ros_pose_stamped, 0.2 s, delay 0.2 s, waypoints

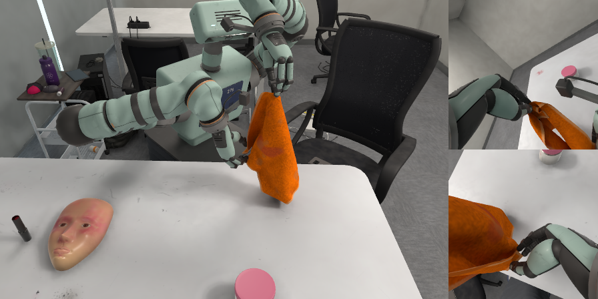R 441 -211 110, -5 80 -60, 42 -53 -74, 20, tips 13 23 104, 18 56 105, 3 56 105. L 494 -180 283, 15 -14 -98, -95 24 -18, 0, tips 13 -37 103, 16 -48 106, 3 -39 102. Camera 881 -682 603, -59 54 -61, 68 73 0
right_pose: {position: {x: 0.4411, y: -0.2113, z: 0.1104}, orientation: {x: -0.871, y: -0.202, z: -0.074, w: 0.442}}
right_gripper: {position: 0.0204}
right_thumb: {thumb_x: 0.0128, thumb_y: 0.0229, thumb_z: 0.1043}
right_index: {index_x: 0.0177, index_y: 0.0559, index_z: 0.1049}
right_middle: {middle_x: 0.0034, middle_y: 0.0559, middle_z: 0.1048}
left_pose: {position: {x: 0.4939, y: -0.1800, z: 0.2830}, orientation: {x: -0.608, y: 0.787, z: -0.101, w: 0.015}}
left_gripper: {position: 0.0000}
left_thumb: {thumb_x: 0.0129, thumb_y: -0.0373, thumb_z: 0.1032}
left_index: {index_x: 0.0163, index_y: -0.0482, index_z: 0.1058}
left_middle: {middle_x: 0.0034, middle_y: -0.0395, middle_z: 0.1025}

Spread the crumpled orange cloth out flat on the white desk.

right_pose: {position: {x: 0.4408, y: -0.2057, z: 0.1124}, orientation: {x: -0.869, y: -0.202, z: -0.075, w: 0.445}}
right_gripper: {position: 0.0110}
right_thumb: {thumb_x: 0.0128, thumb_y: 0.0286, thumb_z: 0.1044}
right_index: {index_x: 0.0177, index_y: 0.0529, index_z: 0.1049}
right_middle: {middle_x: 0.0034, middle_y: 0.0509, middle_z: 0.1049}
left_pose: {position: {x: 0.4933, y: -0.1801, z: 0.2830}, orientation: {x: -0.608, y: 0.787, z: -0.101, w: 0.015}}
left_thumb: {thumb_x: 0.0146, thumb_y: -0.0509, thumb_z: 0.0966}
left_index: {index_x: 0.0163, index_y: -0.0340, index_z: 0.1005}
left_middle: {middle_x: 0.0036, middle_y: -0.0396, middle_z: 0.1027}
